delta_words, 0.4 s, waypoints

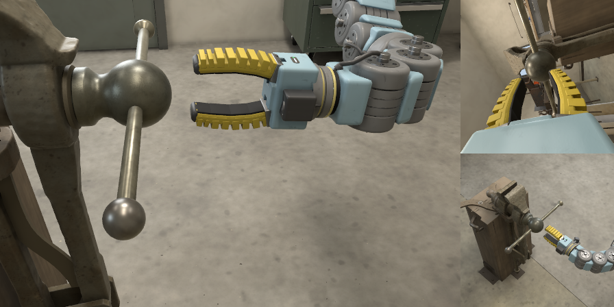R -37 240 441, -99 -10 -13, -9 99 -5, 46. Base. Camera 977, 0 60 80, 100 0 0

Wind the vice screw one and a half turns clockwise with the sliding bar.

R right 3 up 1 near 22 tipaway 51 cw 2 tipleft 12 close 1 B500500500
